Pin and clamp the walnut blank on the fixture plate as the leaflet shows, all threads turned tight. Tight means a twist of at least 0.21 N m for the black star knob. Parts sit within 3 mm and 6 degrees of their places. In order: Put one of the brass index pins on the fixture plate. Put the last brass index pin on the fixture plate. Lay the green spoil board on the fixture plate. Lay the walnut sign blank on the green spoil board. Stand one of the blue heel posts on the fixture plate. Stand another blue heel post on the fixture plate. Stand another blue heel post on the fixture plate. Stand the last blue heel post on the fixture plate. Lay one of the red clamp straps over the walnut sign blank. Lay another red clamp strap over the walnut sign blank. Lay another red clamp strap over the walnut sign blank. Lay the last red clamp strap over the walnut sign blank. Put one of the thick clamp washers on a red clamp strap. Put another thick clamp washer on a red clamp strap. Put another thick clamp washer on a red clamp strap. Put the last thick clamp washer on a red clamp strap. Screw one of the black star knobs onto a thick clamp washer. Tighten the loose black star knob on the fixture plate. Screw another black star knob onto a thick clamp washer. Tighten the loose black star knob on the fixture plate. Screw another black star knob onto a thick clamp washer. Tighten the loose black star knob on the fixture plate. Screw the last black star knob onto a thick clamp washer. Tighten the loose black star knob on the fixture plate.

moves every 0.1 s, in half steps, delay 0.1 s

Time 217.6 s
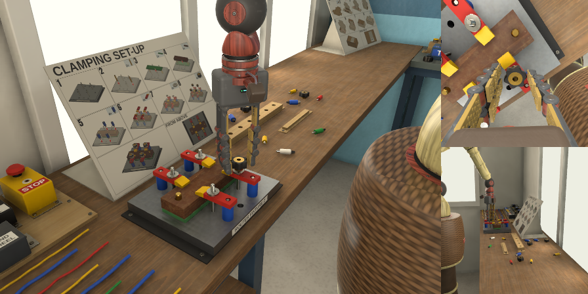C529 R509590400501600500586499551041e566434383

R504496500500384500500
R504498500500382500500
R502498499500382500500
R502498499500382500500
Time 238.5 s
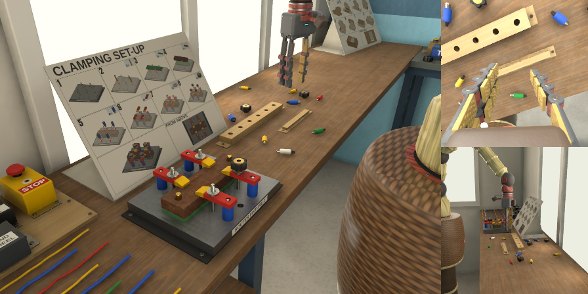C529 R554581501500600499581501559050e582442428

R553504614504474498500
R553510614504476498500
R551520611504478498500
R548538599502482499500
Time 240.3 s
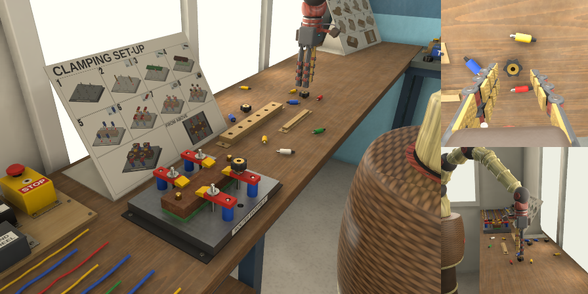C529 R573598546501600500559500581050e588469460

hold
hold
R501500497
R501506497
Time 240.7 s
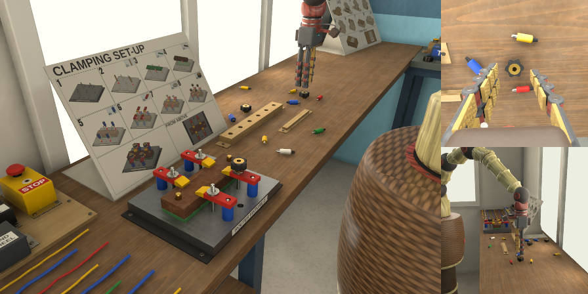C529 R573598546501600500559500581050e588469459

R501520497
R501532497501500502500
R501538497
R501532497
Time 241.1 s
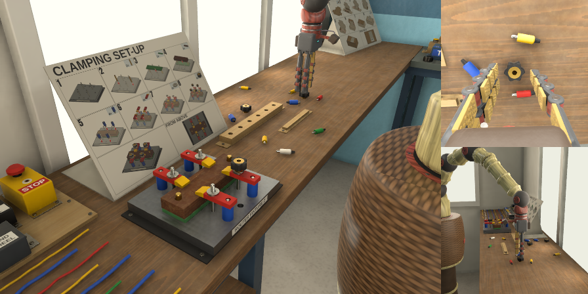C529 R574604546500600500559500581050e588471461

R498522496
R499508498
hold
hold
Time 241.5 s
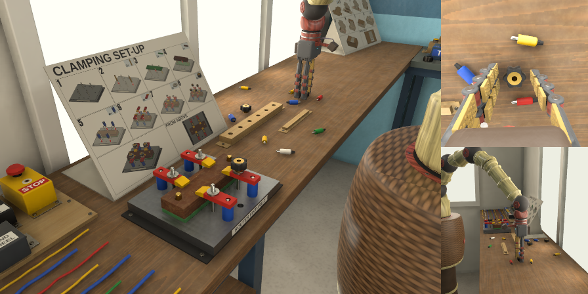C529 R573609546500600500559500581050e587474463

R500496496500500500471
hold
hold
hold
hold
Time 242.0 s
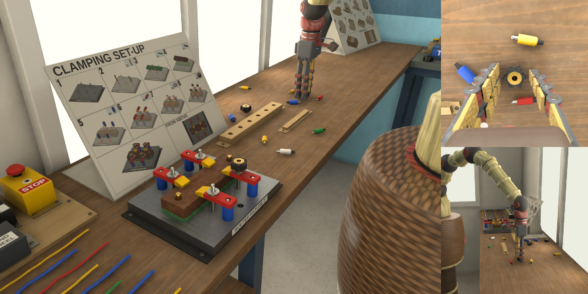C529 R574609546500600500559500581044e588474463

hold
hold
hold
hold
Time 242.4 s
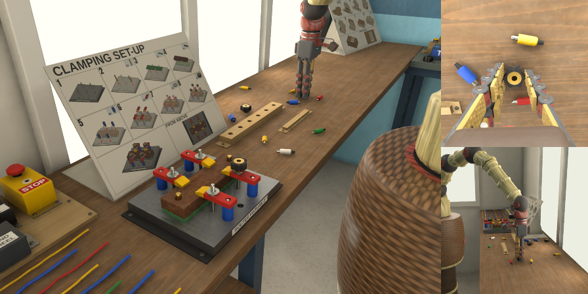C529 R574609546500600500559500581031e588474463

hold
hold
hold
R501490497
R499480498
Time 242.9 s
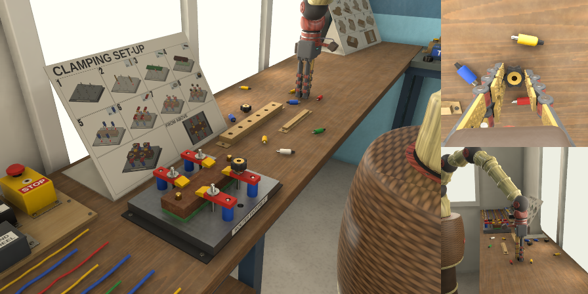C529 R574609546500600500559500581031e588474463

R497458495
R494434487500496500500
R480414467500486500500
R465406443500476500500
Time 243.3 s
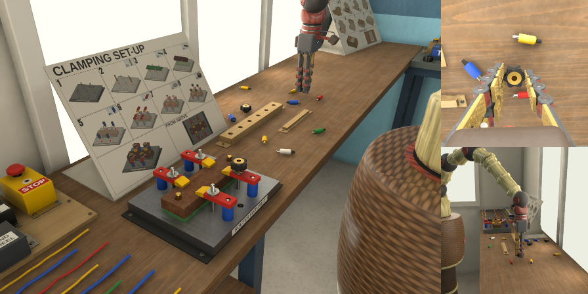C529 R573599544500600500557500582031e587466457

R448416421500464500500
R437434406497454499500
R432454395497444499500
R429466394497438499500
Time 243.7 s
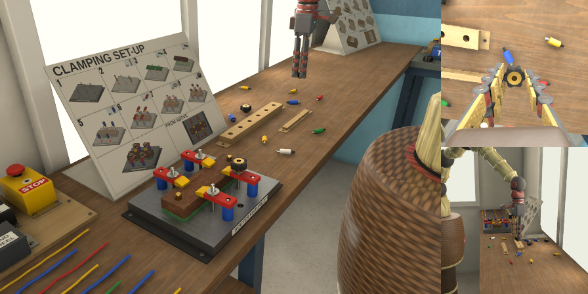C529 R561583527500600501531499595031e583451441

R428478392497434499500
R431484393497432499500
R433490397498430501500
R433494399498430501500
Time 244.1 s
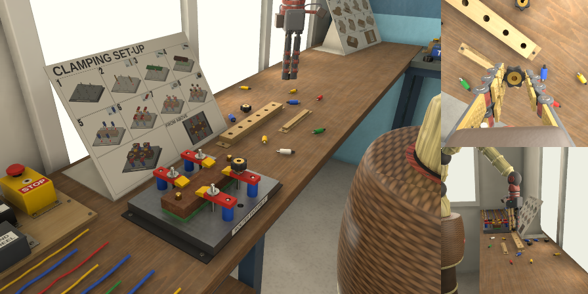C529 R547579505501600501483499599031e578442427

R435498402498430501500
R436498404498430501500
R439498405498430501500
R440498409498430501500
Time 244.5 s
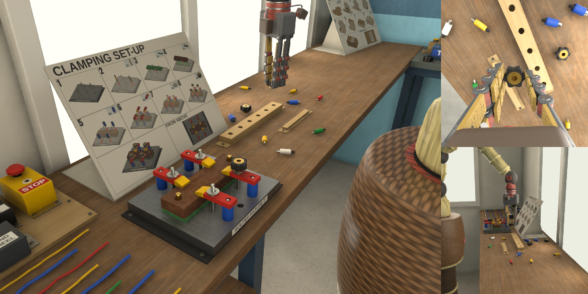C529 R534579485500600501437500578031e574438416

R440498409498430501500
R438498409498430501500
R440498409498430501500
R440498409498430501500
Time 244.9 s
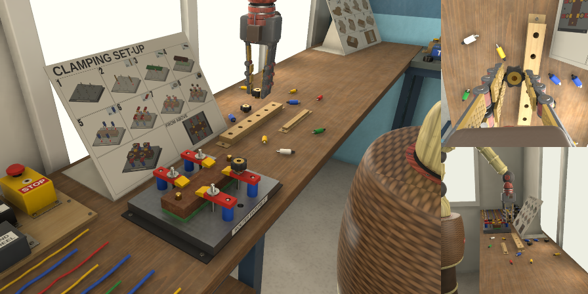C529 R523578468500600501410500543031e571436409

R439500407498430501500
R438498408498430501500
R436498404498430501500
R435498402498430501500
